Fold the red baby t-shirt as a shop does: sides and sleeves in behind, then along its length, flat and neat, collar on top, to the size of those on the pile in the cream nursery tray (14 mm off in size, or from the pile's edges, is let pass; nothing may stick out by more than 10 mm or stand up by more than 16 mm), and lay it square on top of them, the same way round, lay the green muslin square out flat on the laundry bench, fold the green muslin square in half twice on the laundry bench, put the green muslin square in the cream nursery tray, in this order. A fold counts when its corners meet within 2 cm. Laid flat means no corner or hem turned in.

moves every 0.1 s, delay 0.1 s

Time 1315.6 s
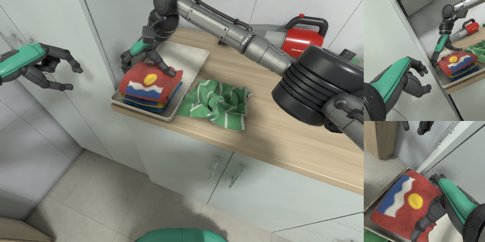C552 R473587365511599496405512530096t515464607i521630607m504631608r487631605l470624584e551545303 L429570341537585537468550419032t515476624i524430625m506430625r490460566l479461559e371527228 E500546

R498496501
R499496500
R500495500
R500493500500501500500
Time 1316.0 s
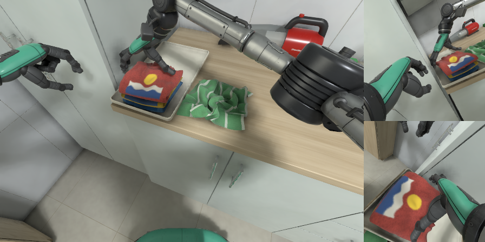C552 R473585365511599496405512530096t515464607i521630607m504631608r487631605l470624584e550544303 L429570341537585537468550419032t515476624i524430625m506430625r490460566l479461559e371527228 E500546

R500491499
R501489499500501500500
R501487499
R501486499500501500500
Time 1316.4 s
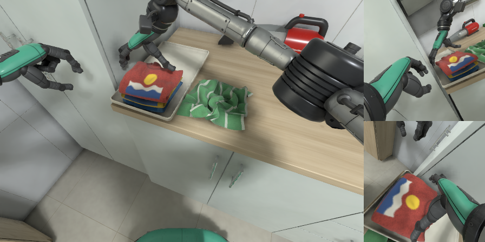C552 R473581365511599496406512532096t515464607i521630607m504631608r487631605l470624584e550542304 L429570341537585537468550419032t515476624i524430625m506430625r490460566l479461559e371527228 E500546

R501486499500502500500
R502486499499504500500
R503487499499506500500
R506488500498510501500e510493501
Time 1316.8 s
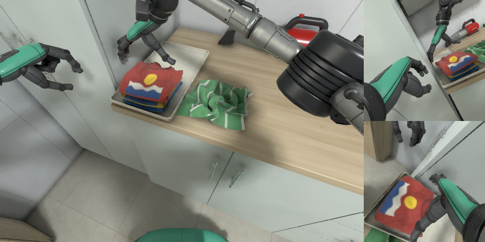C552 R474575365511599495407512536096t515464607i521630607m504631608r487631605l470624584e551540304 L429570341537585537468550419032t515476624i524430625m506430625r490460566l479461559e371527228 E500546

R510489500497513502500
R514489499496515503500
R517489499496516503500
R520489499497516502500
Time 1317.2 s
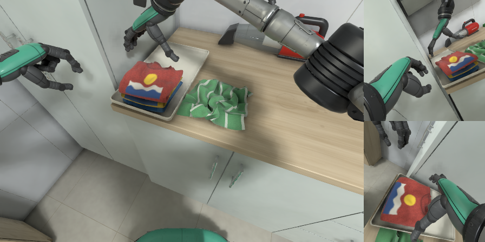C552 R478570364506599489416511553096t515464607i521630607m504631608r487631605l470624584e557538304 L429570341537585537468550419032t515476624i524430625m506430625r490460566l479461559e371527228 E500546

R522489499497515502500
R524491499496515502500
R524493499496515502500
R523493500496515502500
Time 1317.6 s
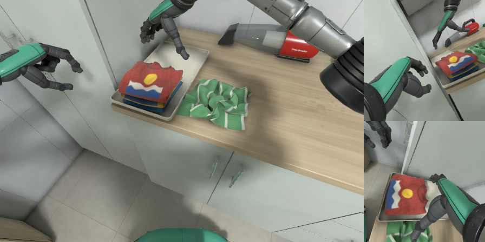C552 R488566364499599483431512571096t515464607i521630607m504631608r487631605l470624584e567538303 L429570341537585537468550419032t515476624i524430625m506430625r490460566l479461559e371527228 E500546

R521494500496515502500
R519496500497515501500e516496496
R517498499498515500500
R516497499498515499500
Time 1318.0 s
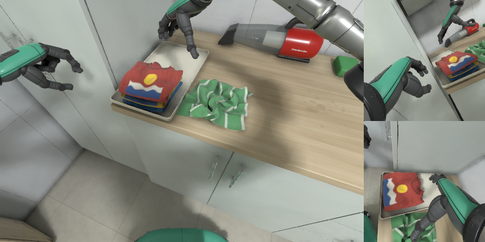C552 R497564364493598480449514585096t515464607i521630607m504631608r487631605l470624584e575538301 L429570341537585537468550419032t515476624i524430625m506430625r490460566l479461559e371527228 E500546

R515498500498515499500
R514498500499514499500
R514499500499514499500
R514499500498514499500
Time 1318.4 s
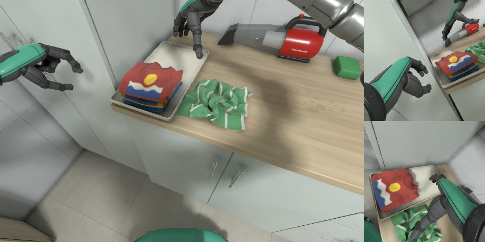C552 R503563363489597480469516594096t515464607i521630607m504631608r487631605l470624584e580537300 L429570341537585537468550419032t515476624i524430625m506430625r490460566l479461559e371527228 E500546

R514499500498513498500
R512499499499512498500
R511499500499512499500
R510499500499511499500
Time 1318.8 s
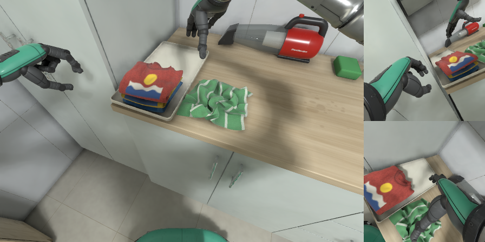C552 R509563364487597480489519598096t515464607i521630607m504631608r487631605l470624584e583536299 L429570341537585537468550419032t515476624i524430625m506430625r490460566l479461559e371527228 E500546

R510499500499510499500
R509499500499510499500e503495499
R508499501499510499500
R508499500499508499500
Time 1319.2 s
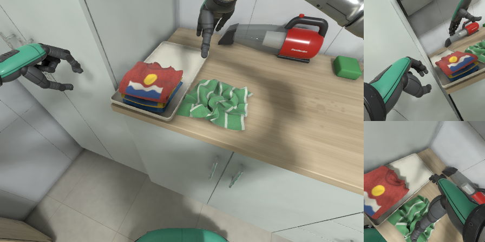C552 R513563364484597481505520598096t515464607i521630607m504631608r487631605l470624584e584535298 L429570341537585537468550419032t515476624i524430625m506430625r490460566l479461559e371527228 E500546

R507500500499507500500
R504500500500504500500
hold
hold
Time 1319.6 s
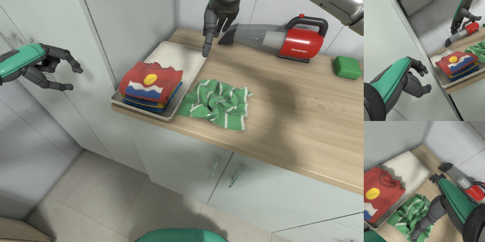C552 R515563364483597482513521597096t515464607i521630607m504631608r487631605l470624584e585534298 L428570341537585537468550419032t515476624i524430625m506430625r490460566l479461559e371527228 E500546

hold
R496500500500497500500
R491500501501493500500
R489500502501490499500
R488500502501489499500
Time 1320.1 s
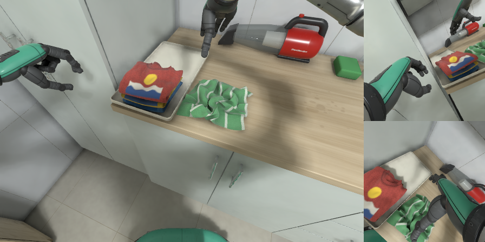C552 R513563364484597481508520598096t515464607i521630607m504631608r487631605l470624584e584535298 L428570341537585537468550419032t515476624i524430625m506430625r490460566l479461559e371527228 E500546

R487500501501489500500
R487500501501488500500
R486500502502487500500
R485501502502486500500
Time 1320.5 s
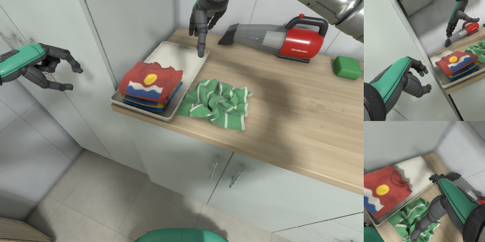C552 R508563365489597480491519598096t515464607i521630607m504631608r487631605l470624584e581535300 L428570341537585537468550419032t515476624i524430625m506430625r490460566l479461559e371527228 E500546

R485501502502486499500
R484501502502485499500
R484502503502484500500
R484502503502484500500
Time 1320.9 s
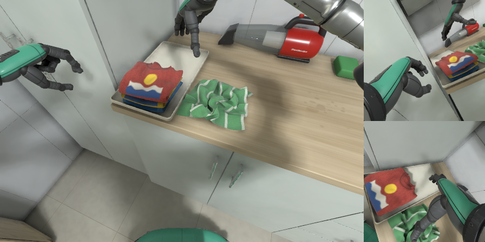C552 R501564366494598481470517594096t515464607i521630607m504631608r487631605l470624584e576535301 L428570341537585537468550419032t515476624i524430625m506430625r490460566l479461559e371527228 E500546

R485502502502483500500
R485502502502483499500e488498503
R484503503502483499500e486497503
R484503504502484500500
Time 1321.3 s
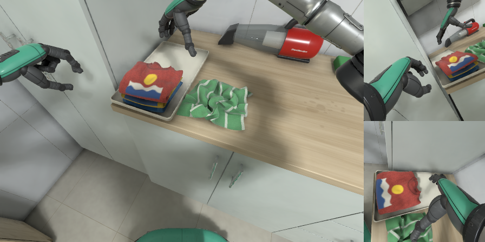C552 R494565367500598483447515584096t515464607i521630607m504631608r487631605l470624584e571536303 L428570341537585537468550419032t515476624i524430625m506430625r490460566l479461559e371527228 E500546

R484505503501485499500
R484506503502485499500
R483507504502485499500
R483508504502485499500
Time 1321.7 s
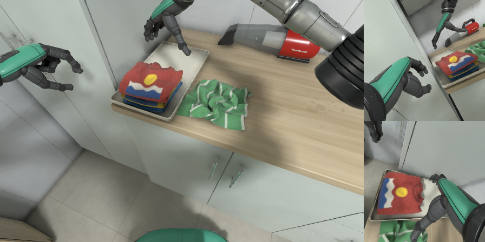C552 R488567369505599486429514569096t515464607i521630607m504631608r487631605l470624584e563536304 L428570342537585537468550419032t515476624i524430625m506430625r490460566l479461559e371527228 E500546

R484509504502486499500
R485510503502486499500
R487511503502485499500
R488511503502485499500
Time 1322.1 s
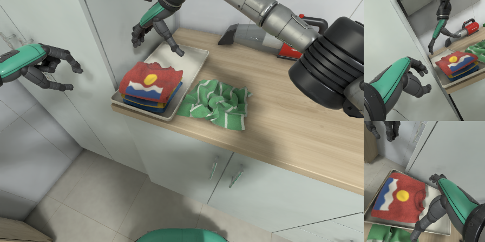C552 R481571371510599490415514551096t515464607i521630607m504631608r487631605l470624584e553536304 L428570341537585537468550419032t515476624i524430625m506430625r490460566l479461559e371527228 E500546

R491511502502486499500e482497499
R493510501502487499500e485494499
R496509501501490500500e489496499
R498508501501494500500e494499499
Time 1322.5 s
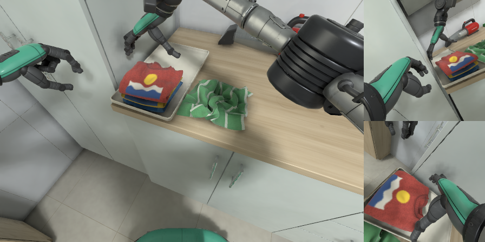C552 R476576372513599495406514532096t515464607i521630607m504631608r487631605l470624584e544535304 L429570341537585537468550419032t515476624i524430625m506430625r490460566l479461559e371527228 E500546

R500508501e498501499
R499508500e499501500
R499508500e500501500
R500508500e500501501
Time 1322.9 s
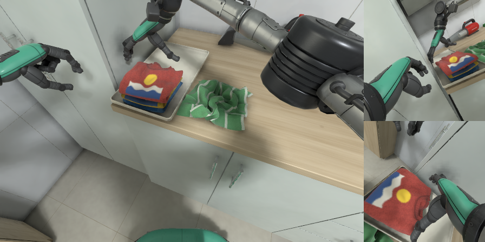C552 R476580372513599496405514527096t515464607i521630607m504631608r487631605l470624584e542535303 L428570342537585538468550419032t515476624i524430625m506430625r490460566l479461559e371527228 E500546

R500507501
R500507500
R500507499
R500506500
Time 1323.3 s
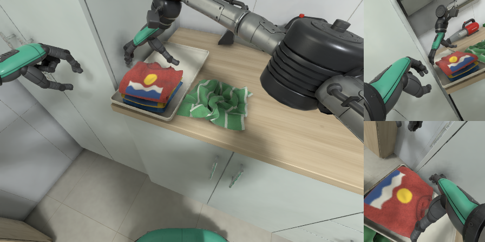C552 R475584372513599496405514527096t515464607i521630607m504631608r487631605l470624584e542536303 L428570341537585537468550419032t515476624i524430625m506430625r490460566l479461559e371527228 E500546

R500506500
R500505500
R500505500
R500504500
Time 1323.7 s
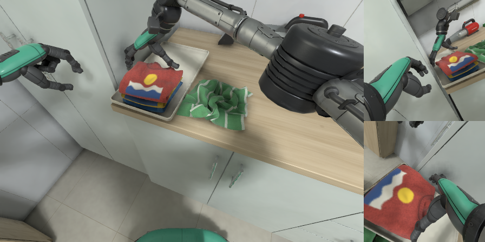C552 R475586372513599496405514527096t515464607i521630607m504631608r487631605l470624584e542537303 L429570341537585537468550419032t515476624i524430625m506430625r490460566l479461559e371527228 E500546

hold
hold
hold
R501500499
hold
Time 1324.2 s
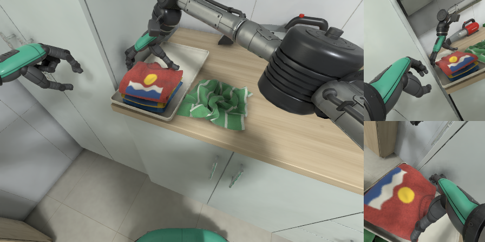C552 R475587372513599496405514527096t515464607i521630607m504631608r487631605l470624584e542538303 L429570341537585537468550419032t515476624i524430625m506430625r490460566l479461559e371527228 E500546

R502500499
R502500499
R503500499
R503500498
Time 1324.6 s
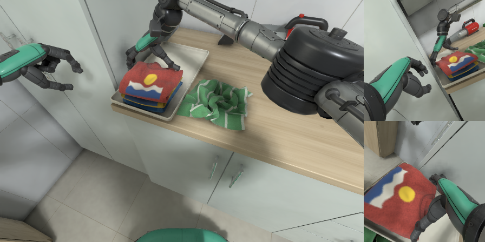C552 R476588372513599496405514527096t515464607i521630607m504631608r487631605l470624584e544538303 L429570341537585537468550419032t515476624i524430625m506430625r490460566l479461559e371527228 E500546

R503500498
R503500499
R503500499
R503500498
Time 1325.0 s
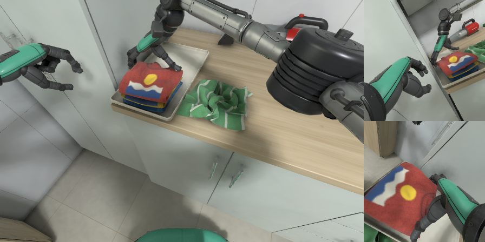C552 R477588372513599496405514527096t515464607i521630607m504631608r487631605l470624584e546538304 L429570341537585537468550419032t515476624i524430625m506430625r490460566l479461559e371527228 E500546

R503500498
R503500499e505497501
R503499499
R503499499
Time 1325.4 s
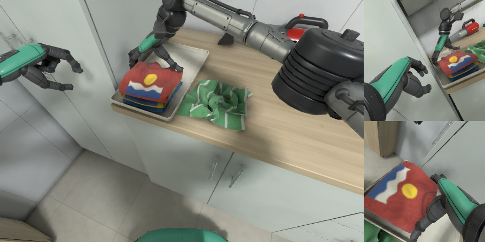C552 R478588371513599496405514527096t515464607i521630607m504631608r487631605l470624584e548538304 L429570341537585537468550419032t515476624i524430625m506430625r490460566l479461559e371527228 E500546

R503499498
R503500498
R503500499
R502500499
